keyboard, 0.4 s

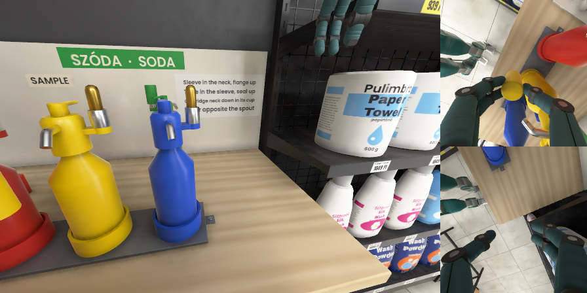R 190 -65 298, -1 100 0, 17 0 98, 59, tips 0 -39 145, 12 38 147, -12 37 147. L -250 85 136, 0 100 0, -57 0 82, 25, tips 0 21 144, 12 -21 146, -12 -21 146. Base. Camera 301, 0 37 93, 100 0 0

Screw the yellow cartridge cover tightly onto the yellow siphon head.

L> d1 r84 w29 q7 x15 thumb 0 1 1 index 0 -2 1 middle 0 -1 0
